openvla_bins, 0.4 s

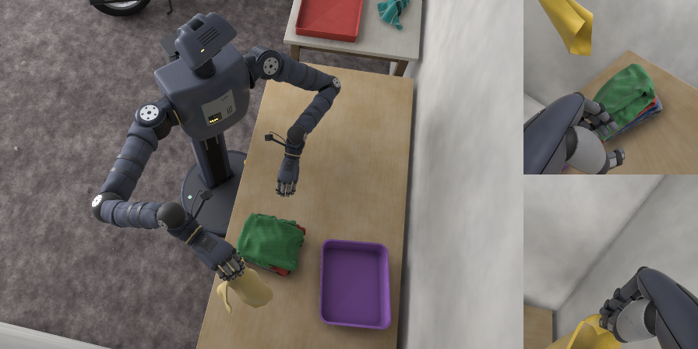R -59 243 1084, 48 67 56, 64 17 -75, 0, tips 15 37 125, 21 49 125, 3 52 126, -13 47 122, -27 49 110. L 78 53 1601, -5 65 76, 26 -73 64, 24, tips 15 -27 124, 21 -67 126, 4 -66 125, -13 -67 122, -27 -69 109. Base. Camera 2382, -2 -45 -89

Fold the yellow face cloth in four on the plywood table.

128 128 128 128 128 128 0 128 128 128 128 128 128 128 128 128 128 128 128 128 128 128 128 128 128 128 128 128 64 128 128 128 128 128 128 128 128 128 128 128 128 128 128 128 128 128 128
